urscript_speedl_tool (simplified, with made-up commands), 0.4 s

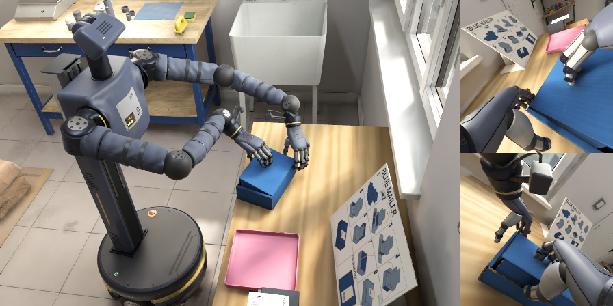R 21 1088 1202, 19 98 -11, 85 -22 -48, 60, tips 15 10 124, 21 84 125, 4 87 125, -13 83 122, -28 84 109. L 141 1132 1232, -19 98 -8, -40 0 92, 77, tips 15 -1 124, 22 -91 125, 4 -93 125, -13 -93 122, -27 -92 108. Base. Camera 1961, -6 65 75, 100 9 0

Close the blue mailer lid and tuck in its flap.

right: speedl(in_tool([0.000, -0.016, 0.013, 0.35, -0.01, 0.00]), a=5)
right: rq_move(90)
right: set_thumb([0.000, 0.000, 0.000])
right: set_index([0.000, 0.003, 0.000])
right: set_middle([-0.002, -0.003, 0.000])
right: set_ring([0.000, 0.000, 0.000])
right: set_little([0.000, 0.000, 0.000])
left: speedl(in_tool([0.000, 0.000, 0.000, 0.00, 0.00, 0.00]), a=5)
left: rq_move(50)
left: set_thumb([0.000, 0.000, 0.000])
left: set_index([-0.003, -0.007, 0.001])
left: set_middle([0.000, 0.000, 0.000])
left: set_ring([0.000, 0.000, 0.000])
left: set_little([0.000, 0.000, 0.000])
set_base([0.000, 0.000, 0.000])
